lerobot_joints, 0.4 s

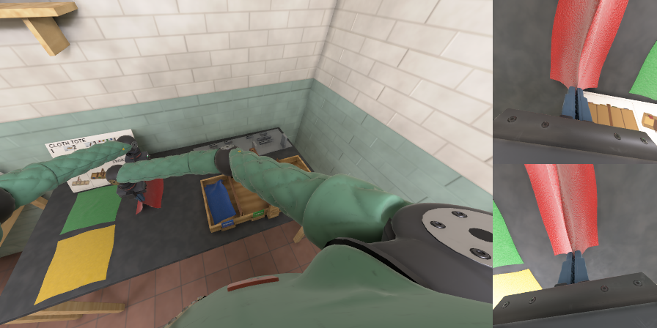R joints 63 -10 -92 60 64 -79 75, 738 342 93, 1 0 -100, -5 -100 0, 3. L joints 72 34 -98 61 -96 67 26, 947 331 91, 1 0 -100, 5 100 0, 3. Torso joints 927. Base. Head -20 48. Camera 143 -20 864, 62 -23 -75, -34 -94 1
{"right_j1.pos": 63.2, "right_j2.pos": -9.6, "right_j3.pos": -91.7, "right_j4.pos": 59.6, "right_j5.pos": 64.4, "right_j6.pos": -79.0, "right_j7.pos": 74.7, "right_grip.pos": 2, "left_j1.pos": 71.9, "left_j2.pos": 34.2, "left_j3.pos": -97.6, "left_j4.pos": 61.2, "left_j5.pos": -95.7, "left_j6.pos": 66.5, "left_j7.pos": 26.5, "left_grip.pos": 2, "t1.pos": 926.9, "forward.pos": 0.0, "left.pos": 0.0, "turn_left.pos": 0.0, "pan.pos": -20.1, "tilt.pos": 48.0}

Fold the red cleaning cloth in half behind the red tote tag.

{"right_j1.pos": 66.9, "right_j2.pos": -4.5, "right_j3.pos": -89.7, "right_j4.pos": 70.3, "right_j5.pos": 67.0, "right_j6.pos": -84.0, "right_j7.pos": 77.1, "right_grip.pos": 5, "left_j1.pos": 76.2, "left_j2.pos": 36.7, "left_j3.pos": -97.2, "left_j4.pos": 68.8, "left_j5.pos": -95.5, "left_j6.pos": 71.4, "left_j7.pos": 32.5, "left_grip.pos": 4, "t1.pos": 926.3, "forward.pos": -0.1, "left.pos": 0.0, "turn_left.pos": 0.0, "pan.pos": -20.1, "tilt.pos": 47.9}
